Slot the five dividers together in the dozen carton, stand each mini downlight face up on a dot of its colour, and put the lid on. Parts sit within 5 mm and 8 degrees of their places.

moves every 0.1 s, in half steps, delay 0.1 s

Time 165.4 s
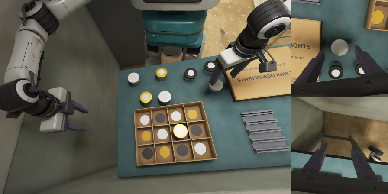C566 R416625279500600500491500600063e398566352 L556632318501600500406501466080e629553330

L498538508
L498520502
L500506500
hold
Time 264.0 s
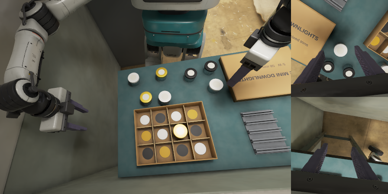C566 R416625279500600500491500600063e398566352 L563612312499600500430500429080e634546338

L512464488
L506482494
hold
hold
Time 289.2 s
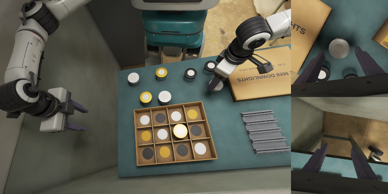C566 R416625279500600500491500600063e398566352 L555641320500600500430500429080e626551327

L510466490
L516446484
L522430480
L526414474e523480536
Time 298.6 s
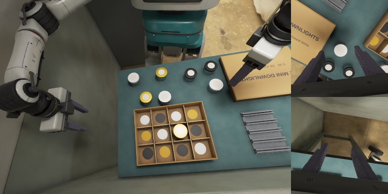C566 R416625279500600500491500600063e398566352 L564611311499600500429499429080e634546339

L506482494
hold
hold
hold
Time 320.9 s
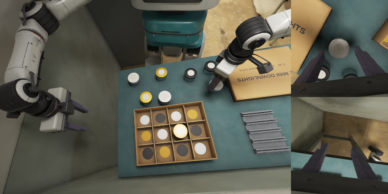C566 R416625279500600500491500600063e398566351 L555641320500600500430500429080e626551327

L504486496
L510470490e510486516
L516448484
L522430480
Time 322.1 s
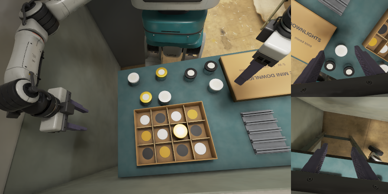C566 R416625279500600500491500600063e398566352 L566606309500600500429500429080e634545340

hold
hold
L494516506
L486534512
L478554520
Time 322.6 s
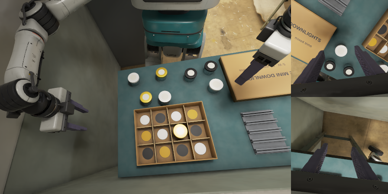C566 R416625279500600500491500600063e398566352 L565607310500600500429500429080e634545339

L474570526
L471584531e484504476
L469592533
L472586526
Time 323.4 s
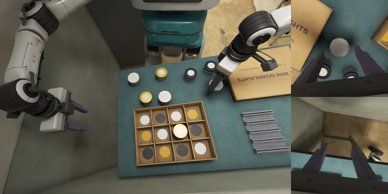C566 R416625279500600500491500600063e398566352 L555638320500600500429501429080e626549328

hold
hold
hold
L506484496
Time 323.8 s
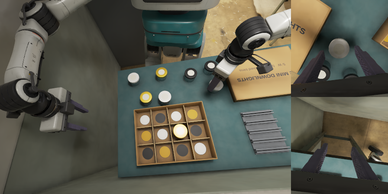C566 R416625279500600500491500600063e398566352 L555641320500600500429500429080e626551327

L510466490
L516446484
L522430480
L526414474
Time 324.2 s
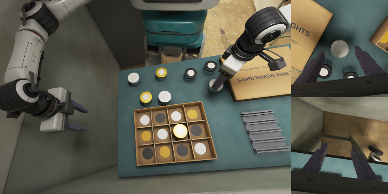C566 R416625279500600500491500600063e398566352 L558632317500600500429500429080e629550331

L529406469
L528412474
L524426478
L518446482
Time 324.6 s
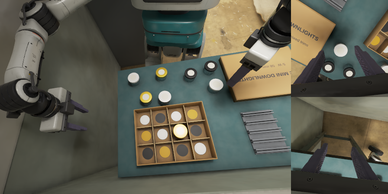C566 R416625279500600500491500600063e398566352 L563613312499600500429500429080e634548338

L510464488e498484506
L506482494
L502494498
hold
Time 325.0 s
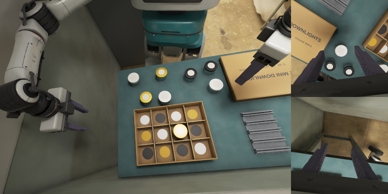C566 R416625279500600500491500600063e398566352 L566606309500600500429500429080e634545340

hold
L494516506
L488534512
L480554520
L472570526
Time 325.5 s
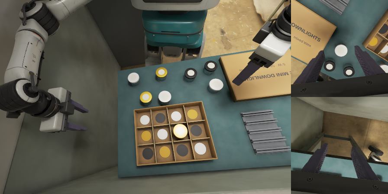C566 R416625279500600500491500600063e398566352 L564609311500600500429500429080e634546339

L469584531
L469592533e475508466
L474586528e477508468
L480572520
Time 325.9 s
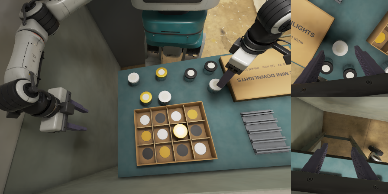C566 R416625279500600500491500600063e398566351 L558627317501600500429501429080e630548332

L488556510
L494540504
L498520502
hold
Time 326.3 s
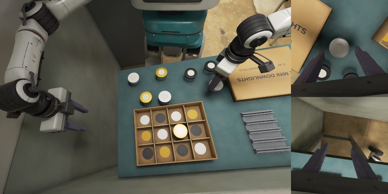C566 R416625279500600500491500600063e398566351 L555640320500600500429500429080e626551327

hold
hold
L504484494500498500500
L510466488
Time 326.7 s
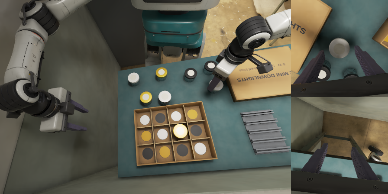C566 R416625279500600500491500600063e398566352 L555641320500600500429500429080e626551327

L516446484
L522430480
L528414474e523482536
L529406469e519480534
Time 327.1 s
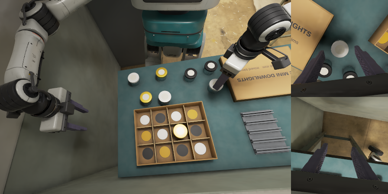C566 R416625279500600500491500600063e398566352 L558630317500600500430500429080e631550333

L526412474e514484526
L524426478e506486516
L518446482
L512464488
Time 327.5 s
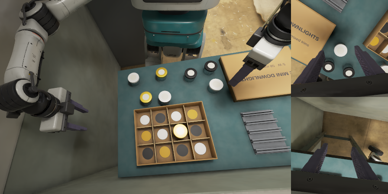C566 R416625279500600500491500600063e398566352 L564611311500600500430500429080e634546339

L506482494
hold
hold
hold
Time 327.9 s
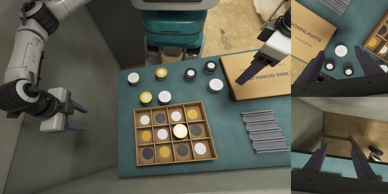C566 R416625279500600500491500600063e398566352 L566606309500600500430500429080e634545339

L494516506
L486532512
L480554520
L472570526
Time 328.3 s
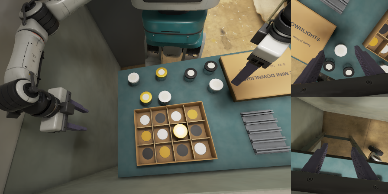C566 R416625279500600500491500600063e398566352 L564611311500600500430500428080e634546339

L469584533e484506474
L469592533e477506468
L474586526
L480574518
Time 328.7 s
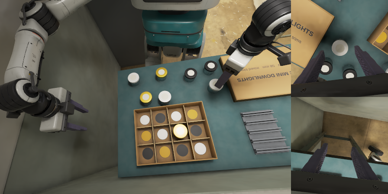C566 R416625279500600500491500600063e398566352 L557629318501600500430501429080e630547333

L488556510
L494538506
L498520502
hold
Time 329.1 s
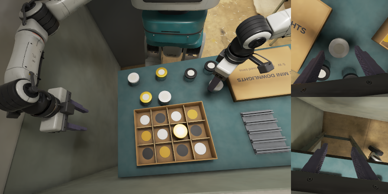C566 R416625279500600500491500600063e398566351 L555641320500600500430500429080e626551327

hold
hold
L504484496
L510466490
L518446484
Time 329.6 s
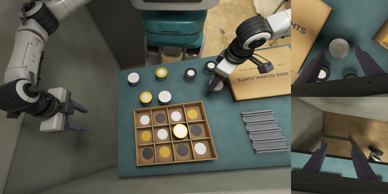C566 R416625279500600500491500600063e398566352 L555640320500600500430500429080e627551328

L522430478e523482534
L526414474e523480536
L528406472e521484534
L528412474e514486526
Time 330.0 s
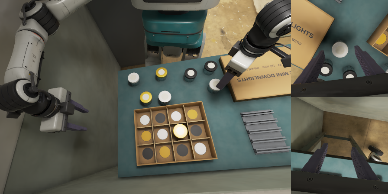C566 R416625279500600500491500600063e398566352 L560625315500600500430500429080e632548335

L524424476
L518444482
L512464488
L506484494
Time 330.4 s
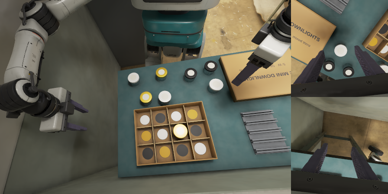C566 R416625279500600500491500600063e398566352 L565608310500600500430500429080e634546339

L502496498
hold
L500500500498500500500
hold
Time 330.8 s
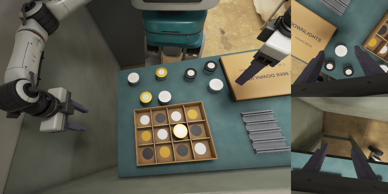C566 R416625279500600500491500600063e398566352 L566606309500600500430500429080e634545339

hold
L494514506
L488532512
L480554520
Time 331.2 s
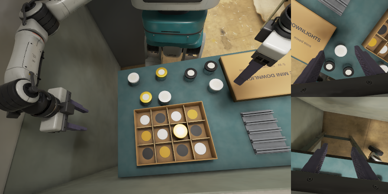C566 R416625279500600500491500600063e398566352 L565608310500600499430500429080e634546339

L472572526e488504480
L469586531e480504472
L469590533e477506468
L472586528
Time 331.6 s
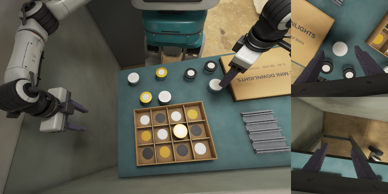C566 R416625279500600500491500600063e398566351 L559624316501600500430500429080e631547335

L480574520
L490556510
L496538504
L498520502
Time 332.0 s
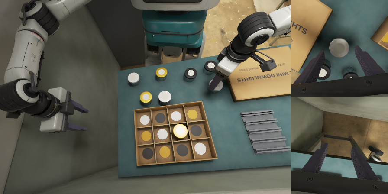C566 R416625279500600500491500600063e398566351 L555639320500600500430500429080e627550328

hold
hold
hold
hold
L504484496
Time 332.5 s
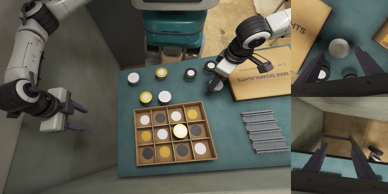C566 R416625279500600500491500600063e398566352 L555641320500600499430500429080e626551327

L510468490
L516448484
L522430478
L528414474e523480538
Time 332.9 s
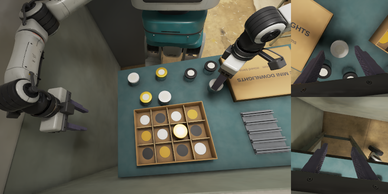C566 R416625279500600500491500600063e398566352 L557632317500600499430499429080e629550331

L530406471
L528412474
L524424478
L518444484
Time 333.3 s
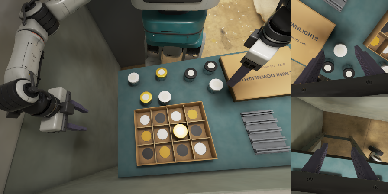C566 R416625279500600500491500600063e398566352 L563612311499600499430499429080e634547338

L512464488
L506484494502500498500
hold
L500500500
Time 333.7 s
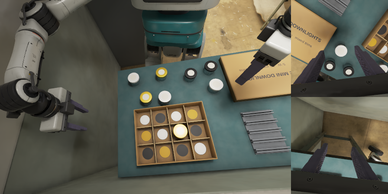C566 R416625279500600500491500600063e398566352 L566606309500600500430500429080e634545340

hold
L498502500
L494514504
L488532512
L480554520
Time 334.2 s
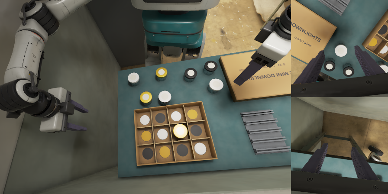C566 R416625279500600500491500600063e398566352 L565608310500600500430500429080e634545339

L472570526e490504482
L469584533e486504476
L467592533e481506468
L472586526
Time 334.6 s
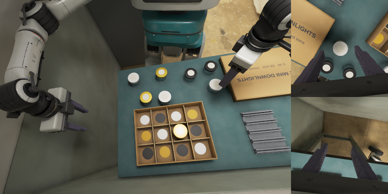C566 R416625279500600500491500600063e398566351 L559624316501600500430501429080e631546335

L480574518
L490556512
L496538506
L498520502
